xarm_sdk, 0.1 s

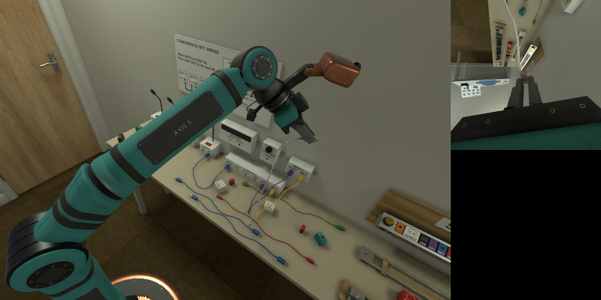R 646 -194 558, 47 -57 -67, 77 64 0, 11. Base. Camera 180 -367 880, 53 54 -65, 74 -67 5
arm.set_servo_cartesian([645.9, -194.4, 557.6, -179.8, 47.6, 129.9])
arm.set_gripper_position(85)
base.move(0.0, 0.0, 0.0)

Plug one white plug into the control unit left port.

arm.set_servo_cartesian([631.7, -116.1, 557.7, -180.1, 46.9, 133.6])
arm.set_gripper_position(1)
